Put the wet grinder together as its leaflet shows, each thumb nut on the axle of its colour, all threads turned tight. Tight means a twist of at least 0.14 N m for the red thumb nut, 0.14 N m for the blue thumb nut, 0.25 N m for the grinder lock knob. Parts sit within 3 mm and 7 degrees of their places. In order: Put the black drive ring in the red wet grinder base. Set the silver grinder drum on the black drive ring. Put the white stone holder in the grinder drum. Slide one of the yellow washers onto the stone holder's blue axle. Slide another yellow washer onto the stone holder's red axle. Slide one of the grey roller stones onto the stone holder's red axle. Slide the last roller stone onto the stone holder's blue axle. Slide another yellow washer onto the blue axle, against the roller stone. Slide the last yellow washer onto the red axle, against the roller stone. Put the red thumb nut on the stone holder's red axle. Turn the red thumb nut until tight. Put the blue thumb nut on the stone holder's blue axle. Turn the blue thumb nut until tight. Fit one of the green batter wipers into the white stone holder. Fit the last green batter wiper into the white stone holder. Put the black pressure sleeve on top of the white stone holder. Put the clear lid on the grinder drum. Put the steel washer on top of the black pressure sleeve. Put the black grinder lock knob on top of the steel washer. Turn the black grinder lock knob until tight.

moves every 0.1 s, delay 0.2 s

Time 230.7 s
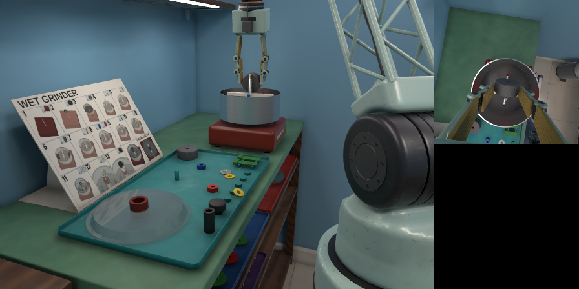C518 R536539577503600509593500464072e555410462

hold
hold
hold
R499501498
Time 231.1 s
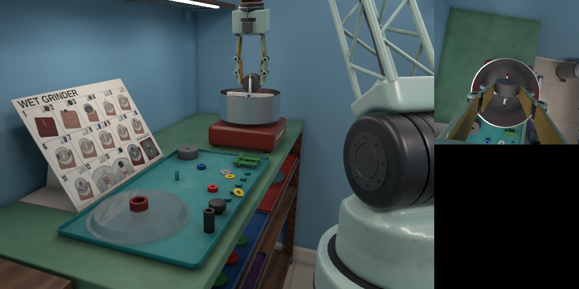C518 R536539577504599510593500464071e555409462

hold
hold
R502498507498498501490
R505496517497497501490
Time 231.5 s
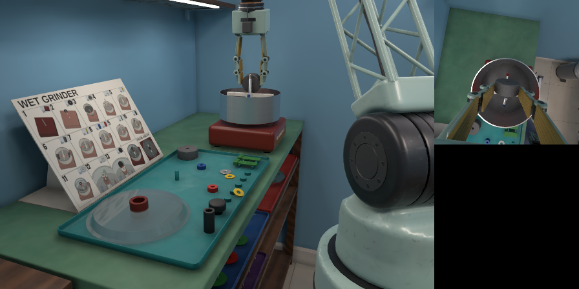C518 R536539577504599510593500464071e555409461

R510500531498498501490
R512509536
R511521530
R506530519
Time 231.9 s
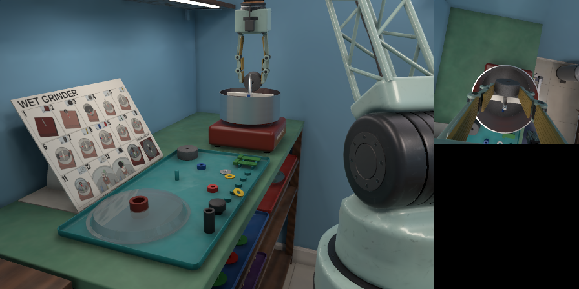C518 R539539585502600506594500466071e556414468

R502534508
R500533502502500499500
R500529499
R500522499
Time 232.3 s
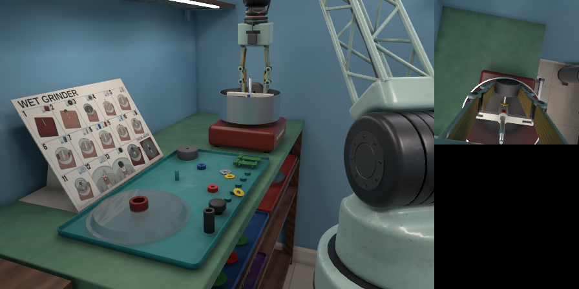C518 R541552592502600507594500466071e556422478

R500512499
hold
R499501497
R498502494
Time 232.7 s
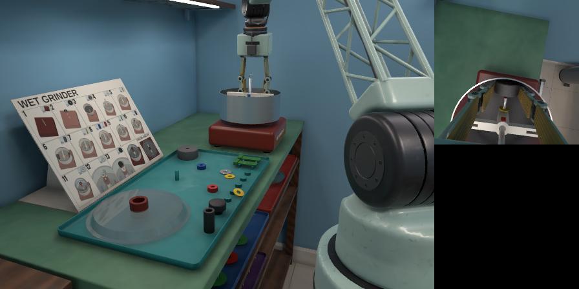C518 R541559592503600507594500466071e556424480

R497502492
R497502491
R496502488
R495501484
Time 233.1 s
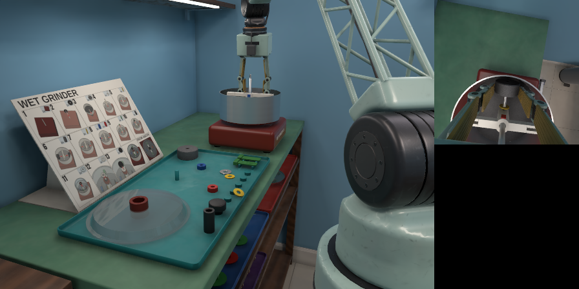C518 R541559590503600508594500466071e555423479

R494502482
R493502481
R493502481
R495501484
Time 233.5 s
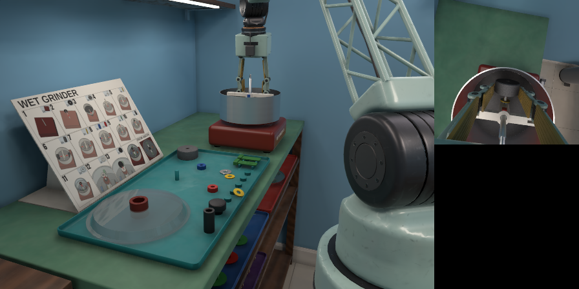C518 R539559585503600509594500466071e555420475

hold
R499501496
hold
hold
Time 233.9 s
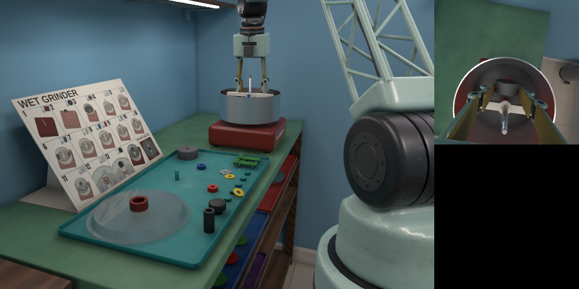C518 R537559580503600508594500466071e554417472

R500502499500500500510
R500502499500500500509
hold
hold
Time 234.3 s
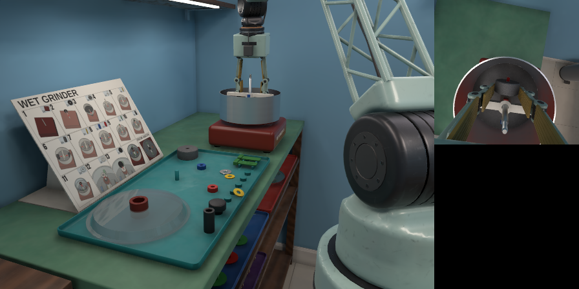C518 R537559580503600508594500466071e554417472

hold
R499500500
hold
hold
R500500500
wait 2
R500487500500503501500
R500472500500506501500
